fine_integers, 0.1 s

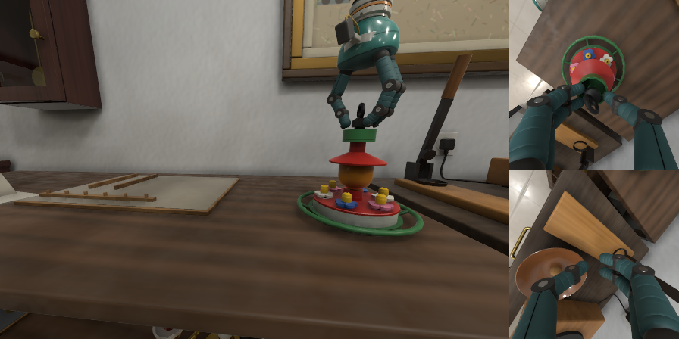R 694 -243 160, 25 31 -92, 37 85 39, 15, tips 0 -17 145, 12 16 147, -12 16 147. L 540 53 184, 0 0 -100, 42 91 0, 27, tips 0 23 146, 12 -22 146, -12 -22 146. Base. Head 31 10. Camera 172 48 145, 84 51 -17, 52 -85 0
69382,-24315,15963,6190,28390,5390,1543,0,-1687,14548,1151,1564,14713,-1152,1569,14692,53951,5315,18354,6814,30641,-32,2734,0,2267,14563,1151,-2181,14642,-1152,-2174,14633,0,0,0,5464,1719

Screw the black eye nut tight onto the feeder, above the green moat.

69386,-24315,15960,6192,28390,5390,1527,0,-1672,14547,1152,1574,14708,-1152,1579,14687,53924,5184,18345,6842,30635,-36,1853,0,1846,14561,1151,-1733,14643,-1151,-1826,14634,17,1,0,5443,1719
